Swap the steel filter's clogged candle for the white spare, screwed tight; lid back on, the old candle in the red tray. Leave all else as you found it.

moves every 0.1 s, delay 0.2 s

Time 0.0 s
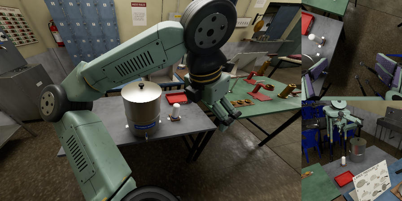C537 R546557308538591514545495411120e443545304

hold
B503498500
B509491500
B519482500
B528473500
B534467500
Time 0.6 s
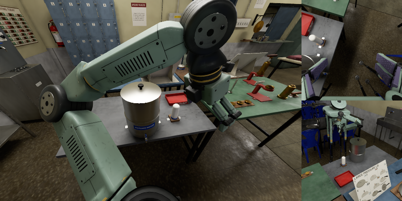C537 R546557308539591514545495411120e443545303

B538463501
B539462501
B538464500
B535467500
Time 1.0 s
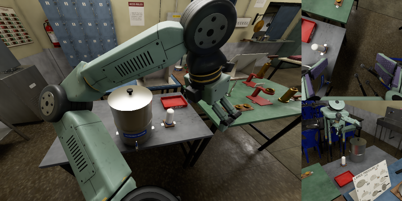C537 R546557308538591514545495411120e441545302

B530472500
B521480500
B511489500
hold
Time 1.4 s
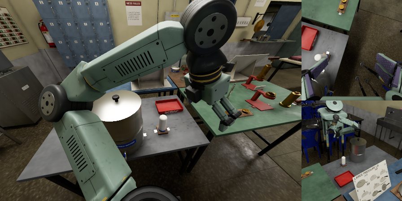C538 R546557308538591514545495411120e442545302

B499497502
B499492505
B500486508
B500481510
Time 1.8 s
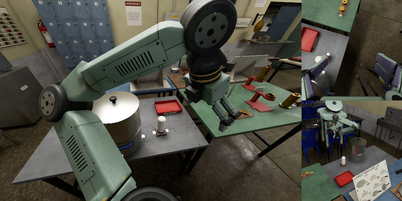C537 R546557308538591514545495411120e443545304

B500477512
B500473515
B501470517
B501466518
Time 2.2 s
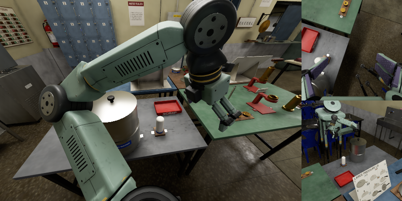C537 R546557308538591514545495411120e442545304

B500464519
B500461522
B500459523
B501456524
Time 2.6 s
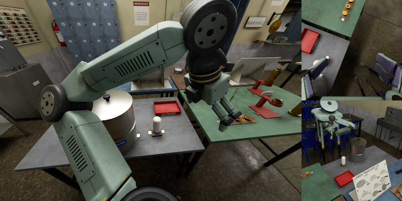C537 R546557308538591514545495411120e442545304

B500456524
B500455525
B500455525
B501455524
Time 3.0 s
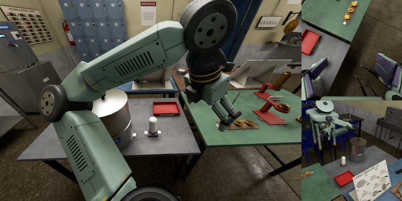C537 R546557308538591514545495411120e442545304

B501455524
B501456524
B500458523
B500461522
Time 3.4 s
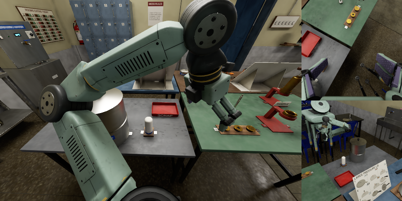C537 R546557308538591514545495411120e442545304

B500463521
B500466519
B500469516
B500473515
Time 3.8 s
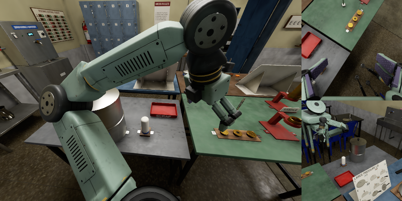C537 R546557308538591514545495411120e442545304

B500477513
B500481511
B500486508
B500490505
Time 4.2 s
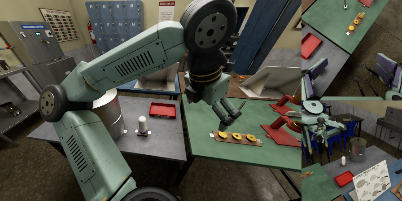C537 R546557308538591514545495411120e442545304

hold
hold
hold
hold
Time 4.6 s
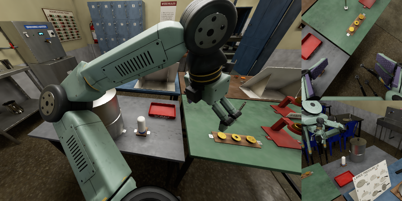C537 R546557308538591514545495411120e443545304

hold
R491500503500496502460
R480500508500491503460
R466500513501486505460
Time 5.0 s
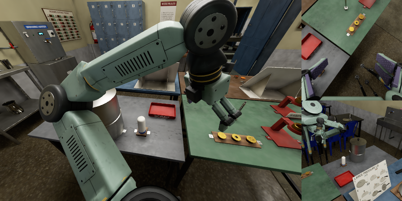C537 R545557308538591514545495411120e443545304

R457501517501482506460
R451501519502478507460
R450501519503477507460
R449501519504477506464
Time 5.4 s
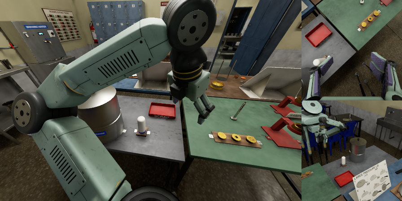C537 R530558314527594522564499423094e436544295

R448501519505477505500
R448500520506477505500
R447500520507477505500
R448500521508477504500e486496456
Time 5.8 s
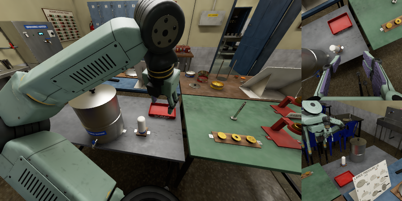C537 R509558322511593534585509448058e427544281

R448501520509477503500e488496455
R447500520510478502500e490501461
R449500520511479502500e490507470
R448500520512479501500
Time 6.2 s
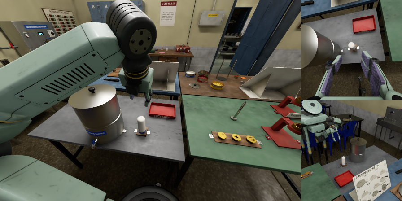C537 R487558330494589545596517480054e421544265

R448500520514479501500
R448500520514480500500
R450500520515481500500
R449500520515481499500
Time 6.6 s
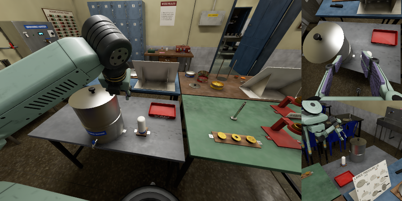C537 R466558338478580556598518512054e417548253

R448500520516481498500
R451499519517483498500
R454499518517485498500
R465500514513489499500
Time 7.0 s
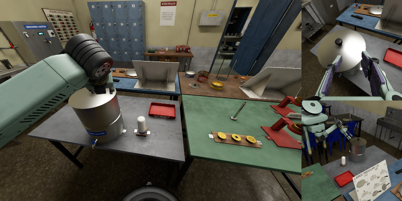C537 R444558347464568563591510541054e415554245

R476500510509493499500
R489499505505497500500
R496500502
hold
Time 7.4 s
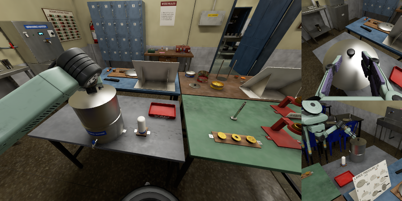C537 R431558351456559568584500554054e413560241

R501500501500500500500
R500500501
R497504505
R493509511
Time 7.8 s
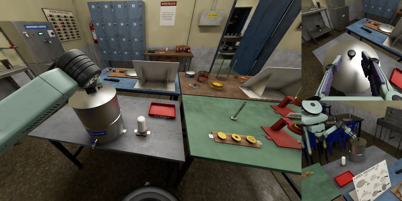C537 R431558352455558568584500555054e413560241

R489513517
R486515520
R488513517
R492510512
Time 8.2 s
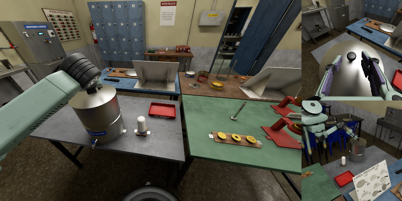C537 R427562357456558568584500555054e413562243

R496505506
hold
hold
R500499500500500500468
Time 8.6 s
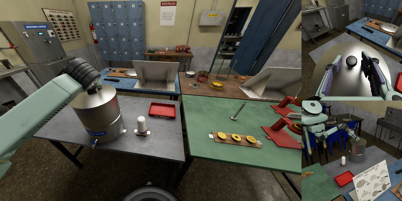C537 R424566361456558568584500555054e412565246

hold
hold
R500501500
hold
hold
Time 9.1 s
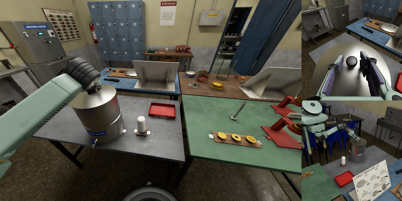C537 R424566361456558568584500555042e412565246

hold
hold
hold
hold
